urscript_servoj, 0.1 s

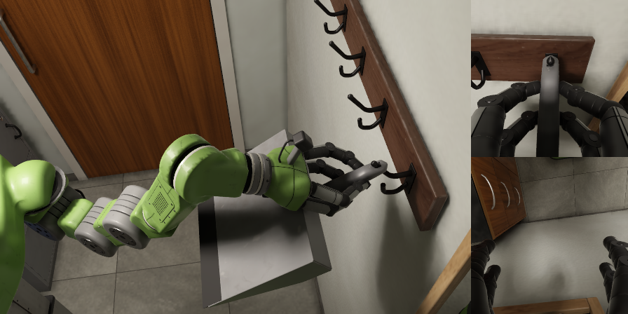R joints 6 62 42 10 116 152 26, 676 -261 1200, 0 1 -100, 11 99 1, 126, tips 18 -74 147, 18 74 147, -18 74 147, -18 -74 147. L joints -30 100 23 27 116 107 -110, 718 -30 1658, 92 3 -40, 3 -100 -2, 15, tips 19 15 145, 18 -15 145, -18 -6 143, -18 4 143. Torso joints 774. Camera 560 -407 2248, -2 61 -79, 99 -9 -10
servoj([0.1057, 1.0897, 0.7399, 0.1699, 2.0309, 2.6611, 0.4570]) # right
rq_move(0) # right
set_thumb([0.018, -0.074, 0.147]) # right
set_index([0.018, 0.074, 0.147]) # right
set_middle([-0.018, 0.074, 0.147]) # right
set_ring([-0.018, -0.074, 0.147]) # right
servoj([-0.5271, 1.7463, 0.4085, 0.4793, 2.0331, 1.8695, -1.9198]) # left
rq_move(225) # left
set_thumb([0.019, 0.015, 0.145]) # left
set_index([0.018, -0.015, 0.145]) # left
set_middle([-0.018, -0.006, 0.143]) # left
set_ring([-0.018, 0.004, 0.143]) # left
set_torso([0.774])

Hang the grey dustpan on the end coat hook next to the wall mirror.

servoj([0.1056, 1.0873, 0.7445, 0.1686, 2.0297, 2.6624, 0.4561]) # right
servoj([-0.5234, 1.7453, 0.4045, 0.4768, 2.0371, 1.8722, -1.9188]) # left
rq_move(254) # left
set_thumb([0.019, -0.015, 0.128]) # left
set_index([0.020, 0.027, 0.116]) # left
set_middle([-0.018, 0.027, 0.119]) # left
set_ring([-0.018, -0.027, 0.119]) # left
